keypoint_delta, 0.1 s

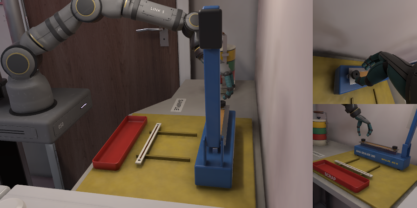R 168 348 885, 0 100 0, 56 0 -83, 34, tips 12 16 105, 18 63 105, 3 63 105. Base. Camera 491, -3 39 92, 100 7 0

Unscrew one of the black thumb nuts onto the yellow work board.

R500510500503501496498501503t500501499i500498500m500498500 B500500500
